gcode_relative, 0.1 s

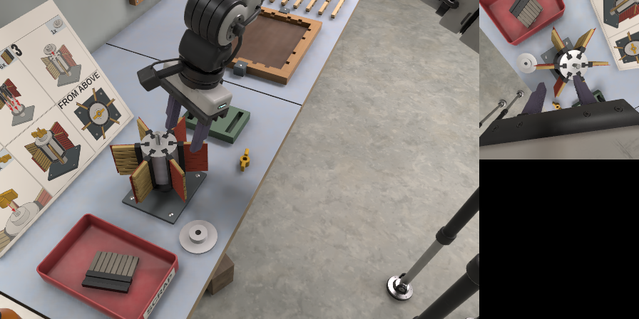R 691 356 178, 19 15 -97, 97 -20 16, 54. Camera 373 729 654, 32 -59 -74, -85 -52 4

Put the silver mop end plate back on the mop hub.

G91 G1 X-18.7 Y14.4 Z4.8 A5.0 B-1.6 C-5.4 S53.5
